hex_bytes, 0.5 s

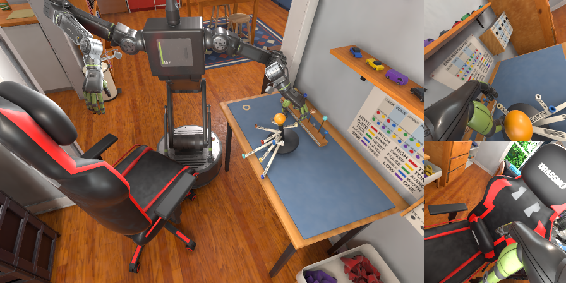R -462 615 785, 0 100 0, 4 0 -100, 96, tips 15 -12 123, 21 106 124, 4 106 125, -13 107 122, -28 104 102. L 359 698 784, 10 99 -6, -84 11 52, 47, tips 19 -22 123, 24 -84 125, 6 -84 126, -10 -41 66, -21 -39 60. Base. Camera 1604, 0 74 67, 100 1 0

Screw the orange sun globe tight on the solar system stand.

8028108068008008000008008008008008008008008008008008008008008008007658448786DB80280D56578B7EE8038008008008008008008008008008008008008007FC7FD
